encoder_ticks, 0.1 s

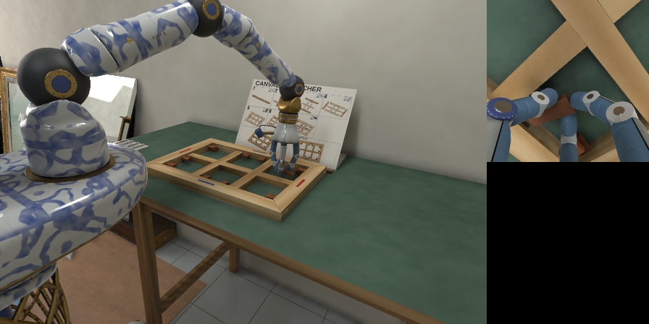R joints 18 61 -11 69 10 55 -49, 576 -237 37, -7 0 -100, 94 33 -6, 17, tips 0 -21 148, 10 6 147, -14 10 147. Torso joints 589. Base. Camera -218 -581 404, 79 49 -38, 54 -84 3
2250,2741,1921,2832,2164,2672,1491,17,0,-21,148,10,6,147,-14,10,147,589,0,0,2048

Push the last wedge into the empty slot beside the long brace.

2255,2744,1925,2833,2161,2661,1477,2,0,-19,147,9,5,147,-12,8,146,589,0,0,2048
